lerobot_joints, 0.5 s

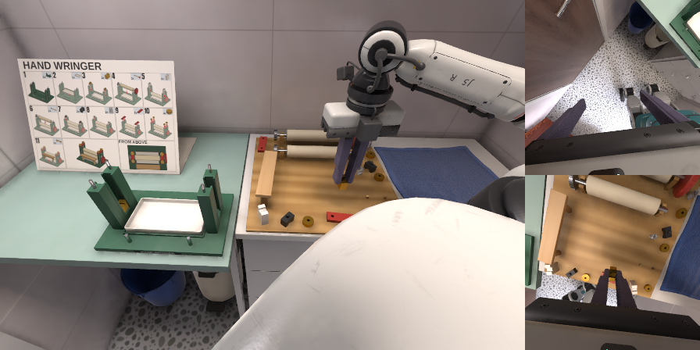R joints 98 108 -84 127 -84 103 62, 254 -467 983, 0 -1 -100, -68 -74 1, 16. L joints -12 129 43 110 135 -98 42, 335 286 1177, 0 0 -100, 0 -100 0, 128. Torso joints 359. Base. Head -48 42. Camera 126 -62 1334, 50 -55 -67, -74 -67 0
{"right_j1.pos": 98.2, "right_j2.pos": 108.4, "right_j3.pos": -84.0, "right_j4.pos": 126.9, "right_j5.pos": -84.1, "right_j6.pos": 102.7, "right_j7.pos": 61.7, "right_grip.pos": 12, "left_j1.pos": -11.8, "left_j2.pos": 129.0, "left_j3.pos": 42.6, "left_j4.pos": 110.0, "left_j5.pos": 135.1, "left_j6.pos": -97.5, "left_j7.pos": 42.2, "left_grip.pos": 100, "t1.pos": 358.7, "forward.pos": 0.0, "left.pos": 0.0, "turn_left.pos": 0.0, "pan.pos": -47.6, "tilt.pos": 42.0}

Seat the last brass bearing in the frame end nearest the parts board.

{"right_j1.pos": 98.3, "right_j2.pos": 85.0, "right_j3.pos": -78.0, "right_j4.pos": 124.1, "right_j5.pos": -77.7, "right_j6.pos": 106.0, "right_j7.pos": 86.4, "right_grip.pos": 5, "left_j1.pos": -11.7, "left_j2.pos": 128.9, "left_j3.pos": 42.6, "left_j4.pos": 110.0, "left_j5.pos": 135.2, "left_j6.pos": -97.5, "left_j7.pos": 42.2, "left_grip.pos": 100, "t1.pos": 358.7, "forward.pos": 0.0, "left.pos": 0.0, "turn_left.pos": 0.0, "pan.pos": -47.6, "tilt.pos": 42.0}
